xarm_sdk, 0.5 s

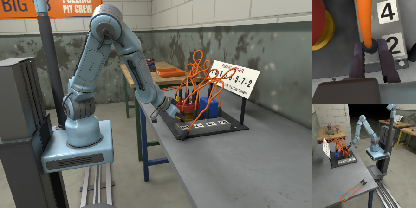R 500 -88 928, 75 -2 -66, 0 -100 2, 19. Base. Camera 195 -924 1297, 21 92 -33, 97 -23 -3
arm.set_servo_cartesian([500.1, -87.9, 927.7, 178.1, -49.0, 1.4])
arm.set_gripper_position(224)
base.move(0.0, 0.0, 0.0)

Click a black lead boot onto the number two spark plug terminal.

arm.set_servo_cartesian([501.2, -87.7, 936.3, 178.8, -47.0, 0.9])
arm.set_gripper_position(0)
base.move(0.1, 0.2, 0.0)
